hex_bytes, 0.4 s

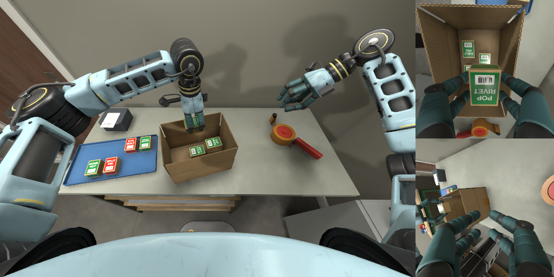R 272 332 383, -62 79 1, 79 62 0, 14, tips 19 -15 131, 19 15 131, -19 15 131, -19 -15 131. L -50 379 333, -1 100 0, -28 0 96, 45, tips 19 30 131, 19 -31 131, -19 -31 131, -19 30 131. Base. Head 0 55. Camera 616, 0 82 57, 100 0 0

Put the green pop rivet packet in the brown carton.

8018057FE800800800DFD8008008008008008008008008008008008007F68019FF7F27E4821BAE800800800800800800800800800800800800800800800800800
